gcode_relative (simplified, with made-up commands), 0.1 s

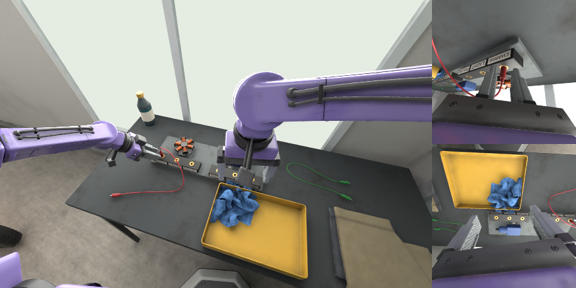R 356 -45 1003, 0 0 -100, 0 100 0, 94. L 559 285 790, 31 -49 -81, 85 53 1, 28. Base. Camera 128 5 1372, 65 4 -76, 7 -100 0

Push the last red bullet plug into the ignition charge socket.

T2 G91 G1 X-5.9 Y6.6 Z6.0 A2.9 B1.7 C-1.0 S27.8
